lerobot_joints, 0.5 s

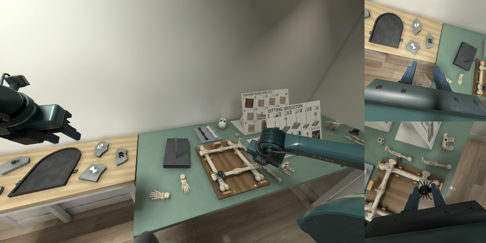R joints 44 86 -59 126 -130 84 101, 376 -443 131, 25 -39 -88, -84 -55 0, 30. L joints 84 56 -56 123 -104 104 60, 451 233 345, 49 1 -87, 1 -100 0, 43. Torso joints 492. Base. Camera 116 -22 570, 81 -21 -55, -25 -97 0
{"right_j1.pos": 43.7, "right_j2.pos": 85.5, "right_j3.pos": -59.3, "right_j4.pos": 125.7, "right_j5.pos": -129.6, "right_j6.pos": 84.1, "right_j7.pos": 101.3, "right_grip.pos": 27, "left_j1.pos": 84.2, "left_j2.pos": 55.8, "left_j3.pos": -55.8, "left_j4.pos": 123.3, "left_j5.pos": -104.4, "left_j6.pos": 103.6, "left_j7.pos": 60.4, "left_grip.pos": 39, "t1.pos": 492.0, "forward.pos": 0.0, "left.pos": 0.0, "turn_left.pos": 0.0}

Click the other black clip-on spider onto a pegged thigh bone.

{"right_j1.pos": 44.0, "right_j2.pos": 76.3, "right_j3.pos": -58.6, "right_j4.pos": 113.5, "right_j5.pos": -129.2, "right_j6.pos": 91.6, "right_j7.pos": 111.4, "right_grip.pos": 0, "left_j1.pos": 84.2, "left_j2.pos": 55.8, "left_j3.pos": -55.8, "left_j4.pos": 123.4, "left_j5.pos": -104.4, "left_j6.pos": 103.6, "left_j7.pos": 60.5, "left_grip.pos": 39, "t1.pos": 492.0, "forward.pos": 0.0, "left.pos": -0.1, "turn_left.pos": 0.0}
